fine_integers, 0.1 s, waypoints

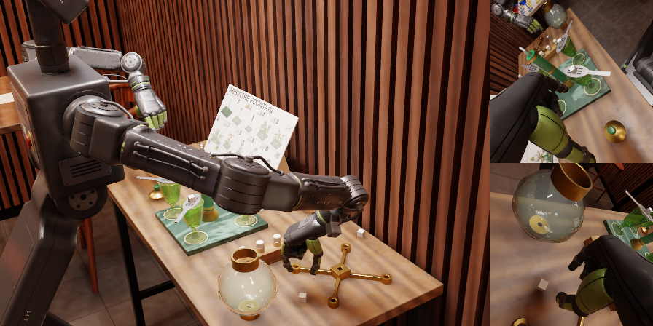R 398 -384 79, 0 1 -100, -70 71 0, 23, tips 15 20 125, 15 73 125, 7 43 74, -10 40 66, -21 39 60. L 298 276 215, 0 0 -100, 0 100 0, 72, tips 15 12 123, 15 -106 124, 6 -43 74, -10 -40 66, -22 -39 59. Base. Camera -186 -1270 858, 42 80 -43, 87 -49 -7
39769,-38352,7892,-11849,29026,84,2308,1489,2025,12460,1474,7320,12523,656,4346,7393,-1011,3994,6589,-2113,3936,5952,29821,27627,21452,7,-31409,26,7151,1515,1193,12288,1493,-10583,12360,621,-4332,7414,-979,-4039,6624,-2160,-3939,5902,0,0,0

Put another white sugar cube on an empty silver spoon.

40170,-39473,5772,-11603,29138,-36,2232,1446,2031,12457,1460,7321,12519,651,4367,7327,-993,3993,6579,-2112,3922,5951,29840,27681,21523,-45,-31381,-8,7154,1543,1173,12357,1492,-10600,12371,623,-4373,7342,-980,-4042,6580,-2143,-3940,5914,5,-8,1
